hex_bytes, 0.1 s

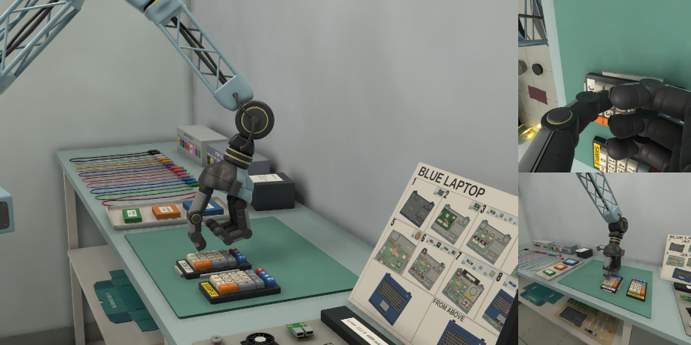R -123 500 1455, -41 90 -14, 85 43 29, 0, tips 0 0 176, 30 14 132, 0 15 132, -30 14 132. Camera 561, 0 24 97, 100 1 0

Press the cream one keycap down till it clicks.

80081582D800800800FFF800800800800800800800800800800800800
